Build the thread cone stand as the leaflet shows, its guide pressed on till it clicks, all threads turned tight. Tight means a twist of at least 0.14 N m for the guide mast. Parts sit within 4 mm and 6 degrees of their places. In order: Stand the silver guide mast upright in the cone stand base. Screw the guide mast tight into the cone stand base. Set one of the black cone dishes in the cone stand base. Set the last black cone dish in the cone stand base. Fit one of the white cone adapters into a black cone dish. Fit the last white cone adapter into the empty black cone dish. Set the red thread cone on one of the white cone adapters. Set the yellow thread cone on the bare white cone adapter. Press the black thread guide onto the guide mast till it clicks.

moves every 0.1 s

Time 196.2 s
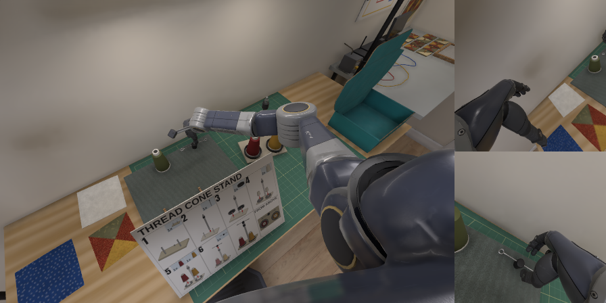C555 R460664388500600500450500587039t515520624i523574625m506574625r490540566l478539560e541585334 L371589291500600500539500408096t515512623i521394624m504394625r487393622l472396602e379585204 E477554

R501506500500499500500
R501511499
R501514500
R501515500
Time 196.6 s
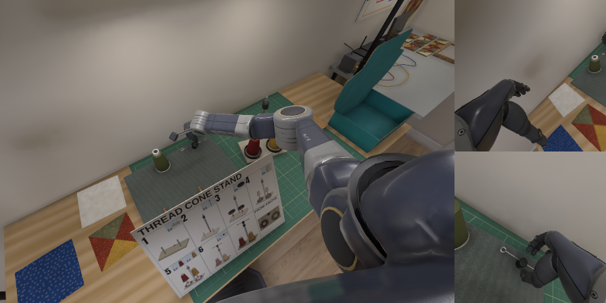C555 R460669388501600500449500586039t515520624i523574625m506574625r490540566l478539560e539587333 L371589291500600500539500408096t515512623i521394624m504394625r487393622l472396602e379585204 E477554

R501514499t500503500i500496500m500496500
R502510499t500504500i500495500
R502506499m500496500
Rt500503500i500495500m500496500
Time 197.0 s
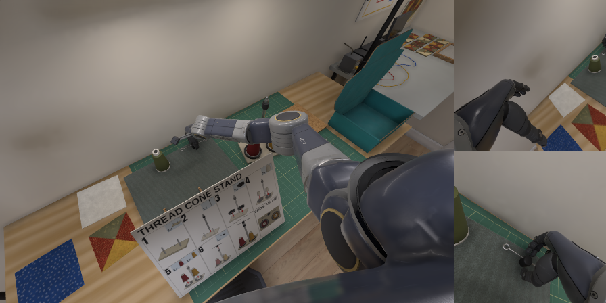C555 R460674388501600500449500586033t515522624i523570625m506571625r490540566l478539560e537590332 L371589291500600500539500408096t515512623i521394624m504394625r487393622l472396602e379585204 E477554

Rt500503500i500495500m500496500
R501499499m500496500
Rt500503500i500495500m500496500e497497501
Rt500503500i500495500m500496500
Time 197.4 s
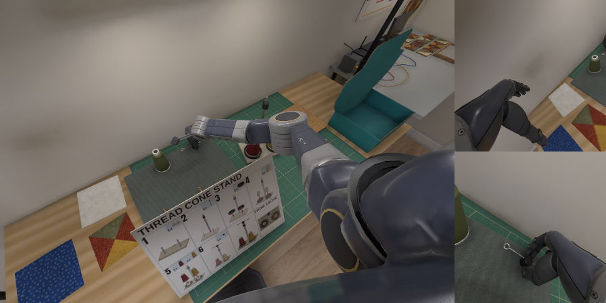C555 R460674388500600500449500586025t515525624i523565625m506566625r490540566l478539560e537590332 L371589291500600500539500408096t515512623i521394624m504394625r487393622l472396602e379585204 E477554

Ri500495500m500496500
Rt500503500i500495500m500496500
Rt500499500i501500500m500496500
Rm500496500
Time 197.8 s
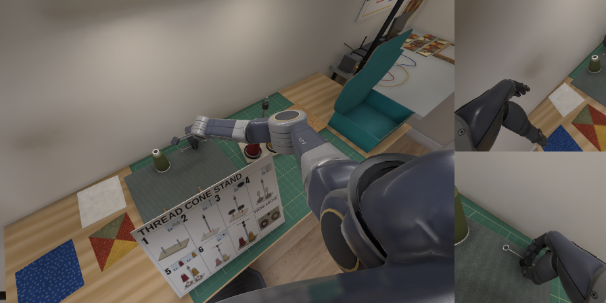C555 R460674388500600500449500586019t515527624i524561626m506561625r490540566l478539560e537589332 L371589291500600500539500408096t515512623i521394624m504394625r487393622l472396602e379585204 E477554

Ri500501499m500495500
Rt500503500i499498500m500500499
Rt500508499i499495499m500499499r500500499l501500499
Rr500500497l501500497
